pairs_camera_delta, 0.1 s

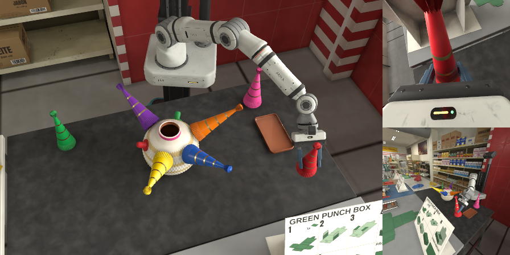R 433 135 1317, 10 98 17, -99 9 7, 53. Base. Camera 1290, 1 -61 -79

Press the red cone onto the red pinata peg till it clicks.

position x=-48 y=-16 z=-24 rotation rx=+4.2 ry=+3.3 rz=+0.1 grip=-10
